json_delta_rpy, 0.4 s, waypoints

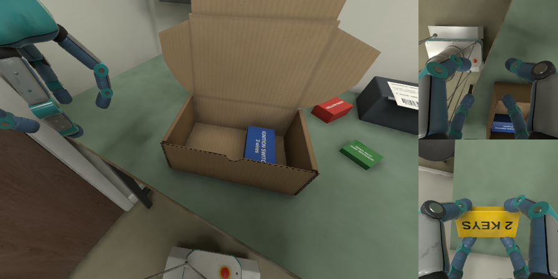R 403 -596 881, 1 0 -100, 80 60 1, 55, tips 0 -35 123, 35 0 122, 0 33 122, -32 0 122. L 279 203 951, 1 3 -100, 69 72 3, 60, tips 0 37 123, 37 0 123, 0 -37 123, -37 0 123. Base. Head 8 48. Camera 154 11 1065, 66 9 -74, 14 -99 0

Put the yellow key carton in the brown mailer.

{"right": {"position": {"x": -37.8, "y": 147.9, "z": 20.3}, "rotation": {"roll": -0.3, "pitch": 0.0, "yaw": 21.0}, "grip": 0.31, "thumb": {"thumb_x": 0.0, "thumb_y": 11.9, "thumb_z": -3.1}, "index": {"index_x": -19.5, "index_y": -1.0, "index_z": -5.9}, "middle": {"middle_x": 1.0, "middle_y": -17.0, "middle_z": -5.0}, "ring": {"ring_x": 18.0, "ring_y": -1.0, "ring_z": -5.0}}, "left": {"position": {"x": 0.1, "y": 0.1, "z": -0.1}, "thumb": {"thumb_x": 0.0, "thumb_y": -0.1, "thumb_z": 0.0}, "index": {"index_x": 0.2, "index_y": 0.0, "index_z": 0.0}, "middle": {"middle_x": 0.0, "middle_y": -0.2, "middle_z": 0.0}, "ring": {"ring_x": -0.2, "ring_y": 0.0, "ring_z": 0.0}}, "head": {"pan": 0.1, "tilt": 0.0}}
